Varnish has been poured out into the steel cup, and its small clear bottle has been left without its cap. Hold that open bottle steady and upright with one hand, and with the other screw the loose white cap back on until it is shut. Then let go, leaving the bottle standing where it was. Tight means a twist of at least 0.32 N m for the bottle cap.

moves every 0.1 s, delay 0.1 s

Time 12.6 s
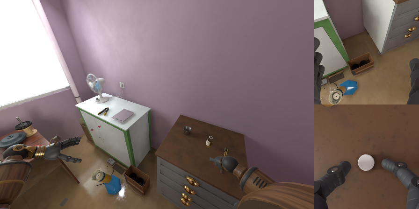C532 R606686355525582552590500456045t500467645i523603629m500530647r477603629e622617248 L378645355567558546552508415126t500576645i523426647m500426647r477426647e382619253 E485532

R500508500
R500504499
hold
hold
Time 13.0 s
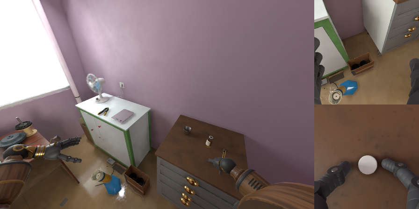C532 R606690356525582552590500456045t500467645i523603629m500530647r477603629e618621247 L379645355567558546552508415126t500576645i523426647m500426647r477426647e382619253 E485532

hold
Rt500505500m500495500
hold
hold
Rt500505500m500495500
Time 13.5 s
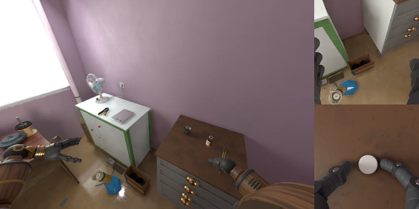C532 R606690356525582552590500456039t500470645i523603629m500527647r477603629e618621247 L379646355567558546552508415126t500576645i523426647m500426647r477426647e382619253 E485532

Rt500505500m500495500
Rm500495500
Rt500505500m500495500
Rt500505500m500495500
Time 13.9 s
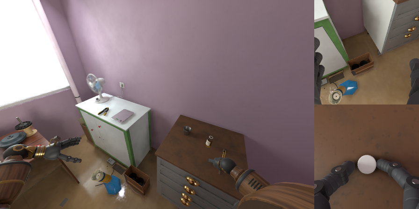C532 R606690356525582552590500456030t500473645i523603629m500522647r477603629e618621247 L379645355567557546552508415126t500576645i523426647m500426647r477426647e382619253 E485532

Rt500505500m500495500
Rt500505500m500495500
Rt500501499m500498499
Rt500505498i500497502m500493497r500497502
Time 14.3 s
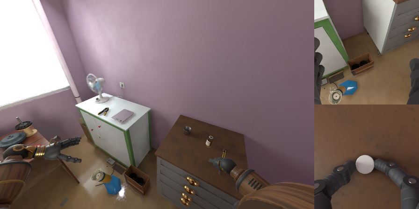C532 R606690356525582552590500457024t500476645i523603629m500518647r477603629e618621247 L379646355567557546552508415126t500576645i523426647m500426647r477426647e382619253 E485532

Rt500509497i500494505m500487495r500494505
Rt500512496i500494505m500484494r500494505
R501497500i500494505m500485495r500494505
R501491500i500494505r500494505
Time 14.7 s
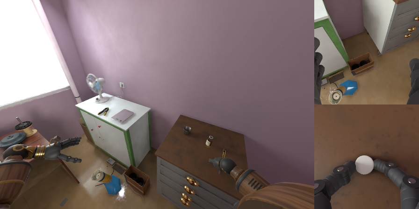C532 R606690356525582552590500456022t500476644i523598633m500516646r477598633e618621247 L379645355567558546552508415126t500576645i523426647m500426647r477426647e382619253 E485532

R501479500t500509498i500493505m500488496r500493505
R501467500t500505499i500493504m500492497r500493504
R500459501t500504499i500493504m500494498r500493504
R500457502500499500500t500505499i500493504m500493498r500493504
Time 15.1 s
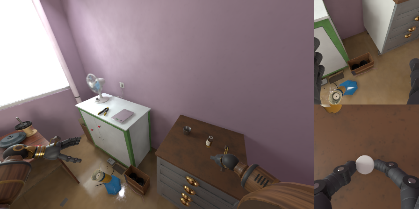C532 R606679356525582552590500456022t500477645i523589639m500517646r477589639e624613249 L378645355567558546552508415126t500576645i523426647m500426647r477426647e382619253 E485532

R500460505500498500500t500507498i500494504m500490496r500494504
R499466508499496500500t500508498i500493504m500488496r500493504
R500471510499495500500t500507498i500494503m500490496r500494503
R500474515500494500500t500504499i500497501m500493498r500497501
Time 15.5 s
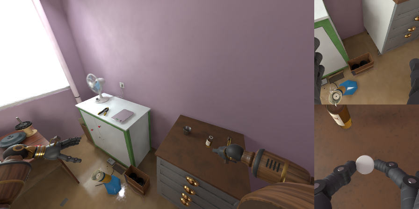C532 R606663359523582553592500460022t500477645i523582643m500517646r477582643e636590259 L378645355567558546552508415126t500576645i523426647m500426647r477426647e382619253 E485532

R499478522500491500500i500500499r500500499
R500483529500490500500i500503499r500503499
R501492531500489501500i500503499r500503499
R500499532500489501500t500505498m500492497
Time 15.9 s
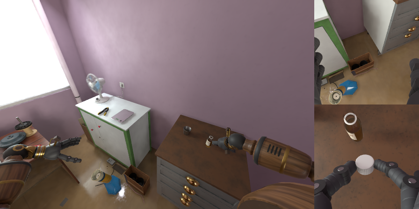C532 R606655369516582555596500473023t500477645i523582643m500517647r477582643e638581265 L379646355567557546552508415126t500576645i523426647m500426647r477426647e382619253 E485532

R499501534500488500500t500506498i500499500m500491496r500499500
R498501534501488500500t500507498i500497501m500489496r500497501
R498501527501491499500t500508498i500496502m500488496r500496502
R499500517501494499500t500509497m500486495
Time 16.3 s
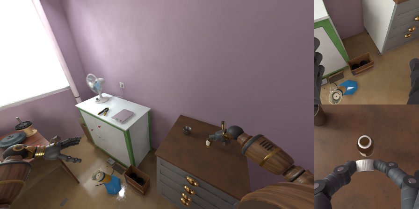C532 R605655383505582557599501490022t500477645i523581643m500517646r477581643e628603268 L378645355567558547552508415126t500576645i523426647m500426647r477426647e382619253 E485532

R500499508t500508498i500497501m500488496r500497501
Rt500505499m500493498
Rt500504499i500501499m500494498r500501499 L501499499
Ri500504498r500504498
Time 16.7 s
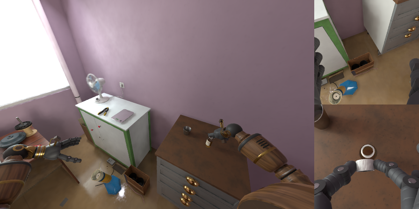C532 R605655387504582557600500493022t500477645i523578645m500517646r477578645e624607271 L378645355567558546552508415126t500576645i523426647m500426647r477426647e382619253 E485532

Ri500505498r500505498
R499501498501500500500i500504498r500504498
R498503495503501498500
R495507490506502496500
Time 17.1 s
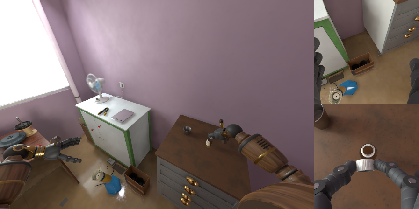C532 R605655386505581558600499493023t500477645i523582643m500517646r477582643e625607270 L379646355567558546552508415126t500576645i523426647m500426647r477426647e382619253 E485532

R491511484509504495500
R488516480512505493500
R487520480513505492500
R488524481513505493500t500506498m500492497
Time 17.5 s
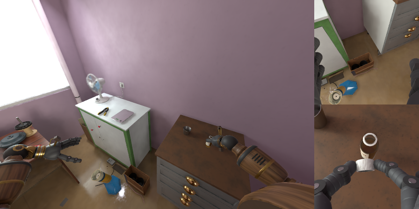C532 R601661380515571569599492487023t500477645i523583642m500517646r477583642e624611262 L379645355567558546552508415126t500576645i523426647m500426647r477426647e382619253 E485532

R490527483513505493500t500505499
R491530484512505493500t500506498i500499501m500491497r500499501
R492532485512505493500t500507498i500497502m500489496r500497502
R492531486512505493500t500506498i500496502m500491497r500496502
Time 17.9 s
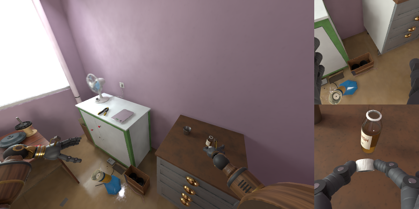C532 R597673373528555579596485477022t500477645i523583642m500517646r477583642e612627249 L379645355567558546552508415126t500576645i523426647m500426647r477426647e382619253 E485532

R492529486511504493500t500507498i500496502m500489496r500496502
R493524488509503494500t500508498m500488496
R495517492506502496500t500507498i500498501m500490496r500498501
R497510495504502498500t500504499m500494498
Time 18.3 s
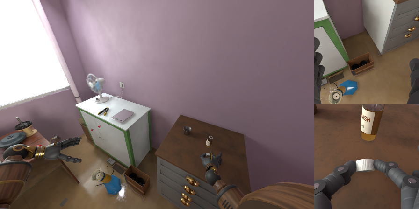C532 R594685367537541584593480469022t500477645i523579644m500517646r477579644e595638239 L379646355567558546552508415126t500576645i523426647m500426647r477426647e382619253 E485532

R499504498502501499500i500502499r500502499
Ri500504498r500504498
Ri500505498r500505498
hold
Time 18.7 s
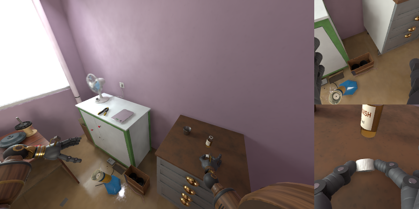C532 R593687367538538584592479468023t500477645i523581644m500517646r477581644e591640238 L379646355567558546552508415126t500576645i523426647m500426647r477426647e382619253 E485532

hold
R500502500
R500505500
R500505500
R500504500
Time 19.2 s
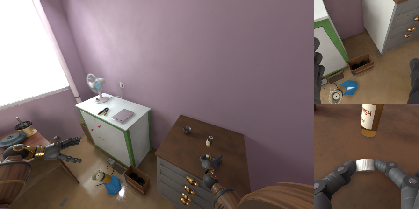C532 R593688367538538584592479468023t500477645i523584643m500517646r477584643e590640238 L379646355567558546552508415126t500576645i523426647m500426647r477426647e382619253 E485532

R500503499
R500502498
R499502496
R499501494 L500499497
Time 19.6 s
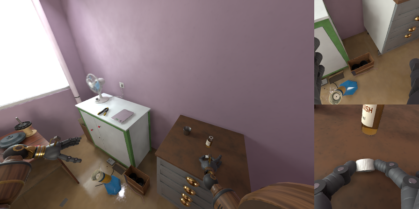C532 R593689366538538584592479468023t500477645i523584643m500517646r477584643e589641237 L379646355567558546552508415126t500576645i523426647m500426647r477426647e382619253 E485532

R500500493t500505499m500492498 L501498499
R500501495t500504499m500493498
R500502497 L501501503
R500502498 L501501503
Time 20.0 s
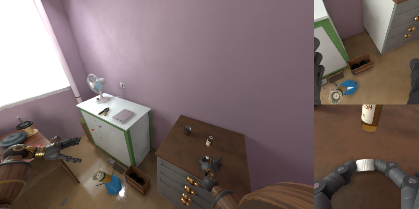C532 R593690365538538584592479467023t500477645i523584643m500517646r477584643e589641236 L379645355567558546551508415126t500576645i523426647m500426647r477426647e382619254 E485532

R500502497t500505498m500491497
R500502497t500507498i500498501m500490496r500498501
R500502499t500508498i500497501m500488496r500497501
Rt500509497m500487495
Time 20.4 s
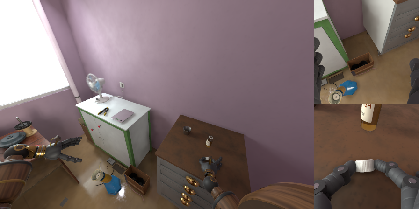C532 R592690364538538584592479468022t500477645i523583643m500517646r477583643e589641236 L379646355567557546552508415126t500576645i523426647m500426647r477426647e382619254 E485532

Rt500511497i500496501m500485495r500496501
R500502499i500497501r500497501 L501500501
R500503497500500501500t500510497m500485494
R500504495500500502500i500499501m500484494r500499501
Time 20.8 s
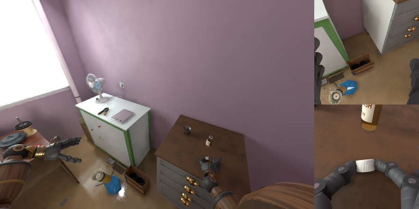C532 R592690364538538584592479468021t500478644i523578644m500517646r477578644e589641235 L379646355567557547552508415126t500576645i523426647m500426647r477426647e382619253 E485532

R499504495500500502500
R499504497500500502500 L500500500
R499503498
hold
